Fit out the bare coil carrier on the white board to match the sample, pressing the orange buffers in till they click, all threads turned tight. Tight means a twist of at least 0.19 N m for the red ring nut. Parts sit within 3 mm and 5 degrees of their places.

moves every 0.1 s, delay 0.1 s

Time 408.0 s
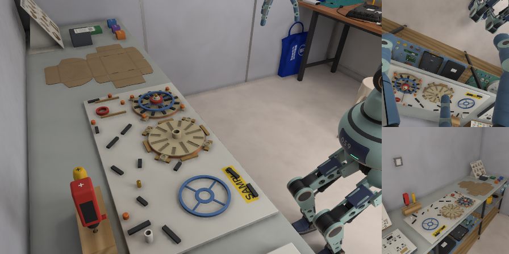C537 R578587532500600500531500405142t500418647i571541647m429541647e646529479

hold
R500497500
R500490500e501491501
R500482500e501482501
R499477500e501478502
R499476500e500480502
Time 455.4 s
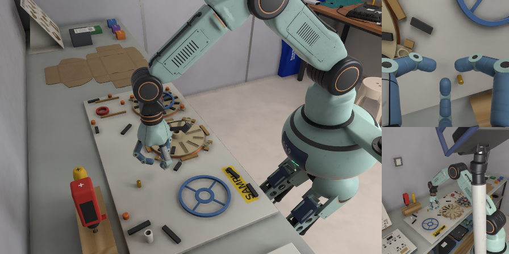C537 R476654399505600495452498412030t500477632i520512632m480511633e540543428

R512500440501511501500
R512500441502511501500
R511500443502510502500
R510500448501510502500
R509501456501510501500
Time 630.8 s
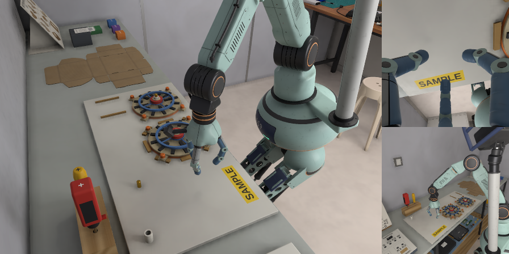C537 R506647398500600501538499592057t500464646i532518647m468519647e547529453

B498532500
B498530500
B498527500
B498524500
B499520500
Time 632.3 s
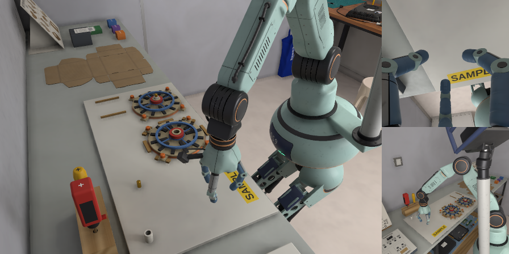C537 R515647375500600501538499592057t500464646i532518647m468519647e556529429

R492500495500496500500t500502500i498499500m502499500
R482500490500492500500t500511500i489494500m510494500
R473500485500489500500t500511500m510494500
R466500481500487500500t500502500i497498499m503498499
R458500476500486500500t500509497i487493495m513493495
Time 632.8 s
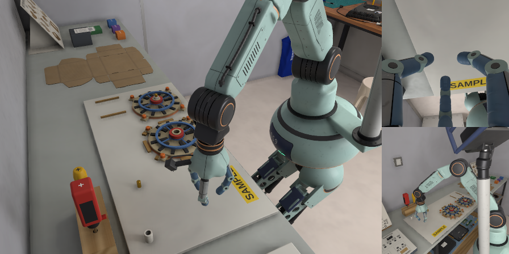C537 R506647370500600501526499597038t500473646i524513647m476514647e553533426

R451501472500485500500t500503499i495497498m505497498
R450501471499485500500t500513496i485491494m515492494
R453501473499486501500t500499502i503502503m497501503
R460501478499486501500t500503499i496498499m504497499
R466501481500486501500t500495503i507505504m493504504
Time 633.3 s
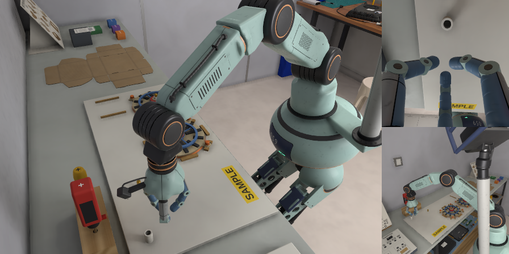C537 R481647356501600501499499600021t500480645i515508644m485509644e539553415

R475505486500489501500i505503502
R484508491499493501500
R492505495
R498501498
R500500500500500500500
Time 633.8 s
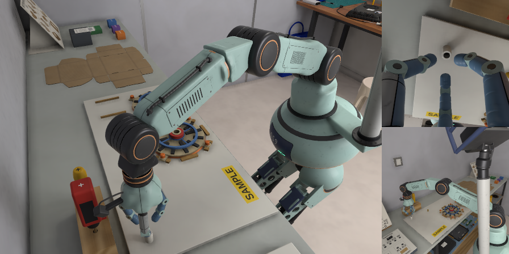C537 R471649351500600500485500599031t500476647i520512647m480512646e533569409

R500500500
hold
R500501500
R500509500
R499518501
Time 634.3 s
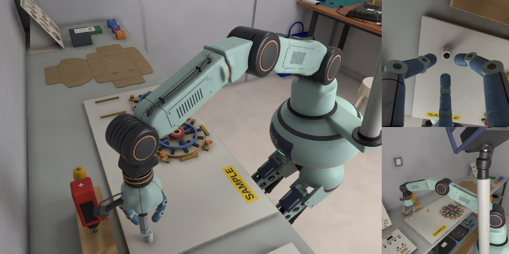C537 R471650351500600500485500599031t500476647i520512647m480512646e533570409

R499520502
R499517502
R500513501
R500509500
R500505500
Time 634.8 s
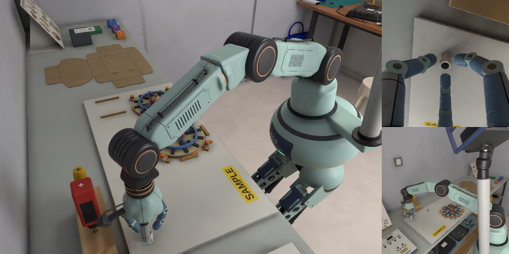C537 R471659352501600501485500599031t500476647i520512647m480512646e532573409

hold
R500501500
Rt500506500i496497500m504498500
hold
Rt500506500i496497500m504497500
